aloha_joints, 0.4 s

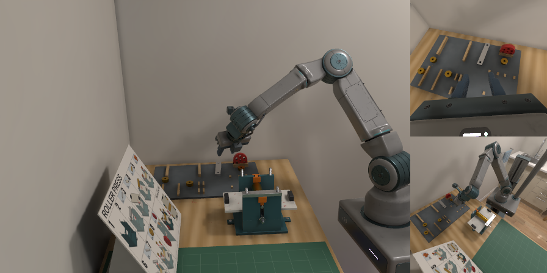R joints 65 35 66 107 99 -70 110, 542 -281 150, 15 -65 -75, -97 -23 0, 42. Torso joints 401. Base. Camera 790 1139 753, -11 -93 -35, -99 14 -4
[1.140, 0.615, 1.145, 1.866, 1.721, -1.229, 1.921, 0.38, 0.401, 0.000, 0.000, 0.000]

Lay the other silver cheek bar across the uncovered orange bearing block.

[1.011, 0.805, 0.950, 1.621, 1.659, -1.377, 2.043, 0.38, 0.401, 0.000, 0.000, 0.000]
